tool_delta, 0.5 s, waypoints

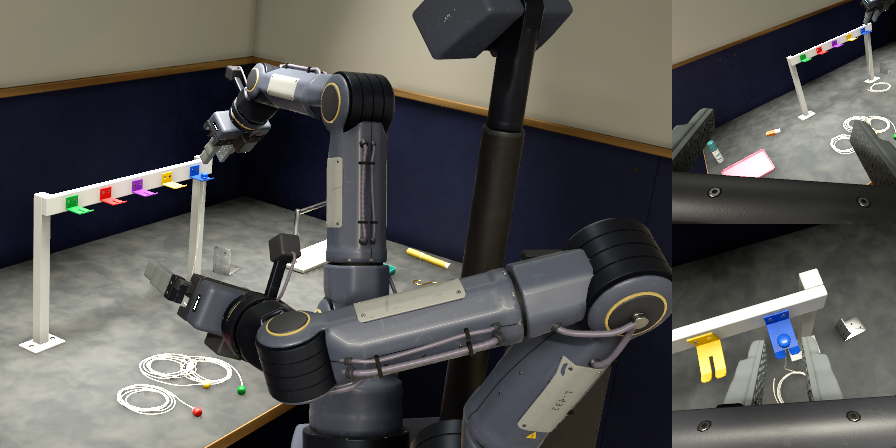R -179 520 1905, -45 74 49, 73 0 68, 28. L -106 445 1078, -50 7 86, 81 37 45, 110. Camera 823, 3 32 95, 100 -10 0

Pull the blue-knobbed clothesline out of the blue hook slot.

R497499542500500500493 L500500500
